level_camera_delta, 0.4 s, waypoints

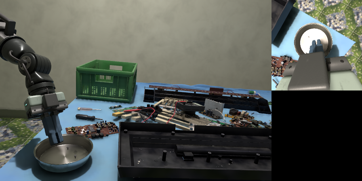R -190 277 473, 41 81 -42, -71 0 -71, 5. Camera 342, 2 26 97, 100 -8 0

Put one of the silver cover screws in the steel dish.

R497522502500500500495
